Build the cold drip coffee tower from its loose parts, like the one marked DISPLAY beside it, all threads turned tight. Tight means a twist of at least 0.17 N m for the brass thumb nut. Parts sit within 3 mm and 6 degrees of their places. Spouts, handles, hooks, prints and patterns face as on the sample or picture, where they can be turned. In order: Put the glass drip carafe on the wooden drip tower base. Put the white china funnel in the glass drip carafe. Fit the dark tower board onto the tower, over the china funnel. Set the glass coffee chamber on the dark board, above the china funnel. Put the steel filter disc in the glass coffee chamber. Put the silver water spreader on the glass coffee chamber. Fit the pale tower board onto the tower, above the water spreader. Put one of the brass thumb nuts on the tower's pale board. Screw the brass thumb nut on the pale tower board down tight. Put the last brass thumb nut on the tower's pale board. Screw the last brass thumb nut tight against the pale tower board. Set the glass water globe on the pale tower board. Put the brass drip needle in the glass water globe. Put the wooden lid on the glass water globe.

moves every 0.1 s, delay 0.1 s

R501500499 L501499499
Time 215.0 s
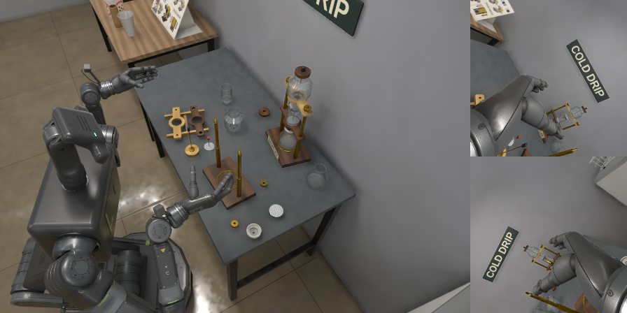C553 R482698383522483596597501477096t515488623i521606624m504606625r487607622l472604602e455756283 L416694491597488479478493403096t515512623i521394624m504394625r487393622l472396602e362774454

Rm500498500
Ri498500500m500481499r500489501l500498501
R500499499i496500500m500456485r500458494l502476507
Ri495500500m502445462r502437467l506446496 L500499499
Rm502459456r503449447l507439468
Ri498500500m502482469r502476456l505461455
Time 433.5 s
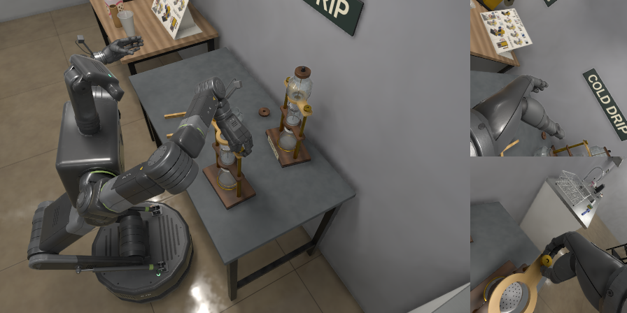C553 R504705412500600500567500425021t515529624i524565625m507565625r490543556l478541551e464650353 L395694543599488492492493401096t515512623i521394624m504394625r487393622l472396602e347774498

R501499498500530500500t500505499i500498499m500498499r500499500
R501499498500517500500t500499500i500501500m500500499
R501499498500508500500m500501500
R500499499t501499499i500502500m500502500
Rt501499499i500503500m500503500
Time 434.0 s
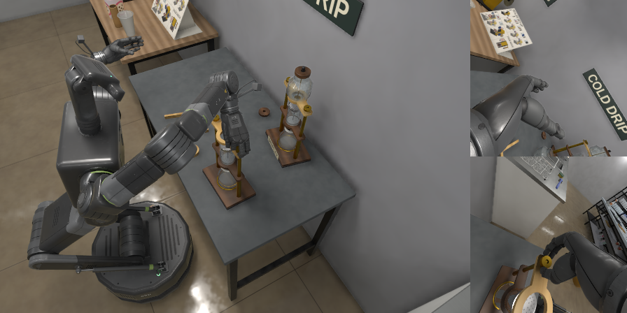C553 R504704411500600499533499406025t514526624i524566625m507565625r490542556l478541551e462648365 L395694542599488492491493401096t515512623i521394624m504394625r487393622l472396602e347774499

Rt501498500i500504500m500504500
Rt501498500
R500500499501495501500t500498500m500502500r500500501e498497498
R500500499501484501500t500499500i500501500m500502500r500498503l500499504
R500499499500470500500r500499506l500499503
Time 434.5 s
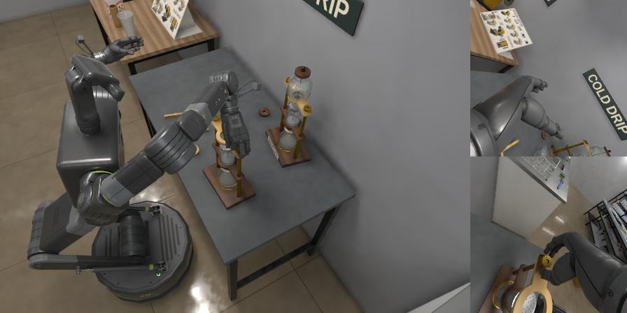C553 R504705412500600500537500407031t515523624i524570625m507570625r490542557l478541552e462648365 L395694543599488492491493401096t515512623i521394624m504394625r487393622l472396602e347774499

R500499498500455500500t500499501m500501501r500499504l501497504
R500499498500446500500i500501501l501499504e496500453
R500499498501443500500r500500502l501499504
R500499499501442500500e499514445
R500500499501442500500r500500502l500500502
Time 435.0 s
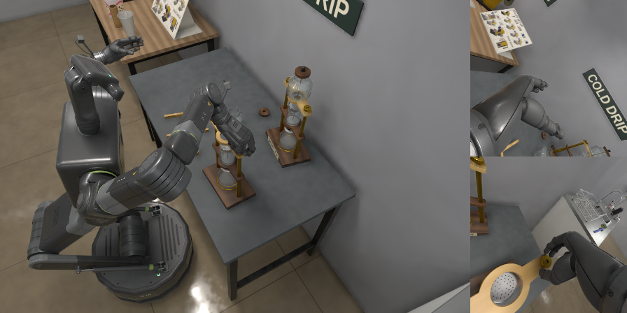C553 R504704411500600500594500465034t515522625i524571626m507571626r490541562l479539558e460648346 L395694542599488492491493401096t515512623i521394624m504394625r487393622l472396602e347774498

R500500500500442500500r500500502
R501500499500442501500r500500502e503534455
R501500499500442501500r500500502
R501500499501443500500e511542474
R501499500501445500500e521553486
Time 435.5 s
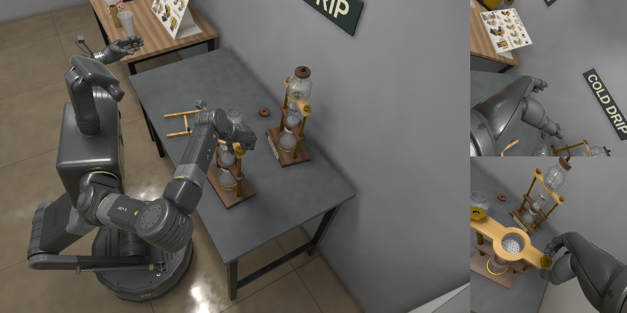C553 R504704411500600499580501561034t515522625i524571626m507571626r490541565l479539559e462662323 L395694542599488492491493401096t515512623i521394624m504394625r487393622l472396602e347774499

R501500499501445501500e525554499
R501501498500446501500
R501501499500452500500
R500499501501460500500t500504500i500495500m500497500
R500500500501470500500t500506500i500493500m500494500
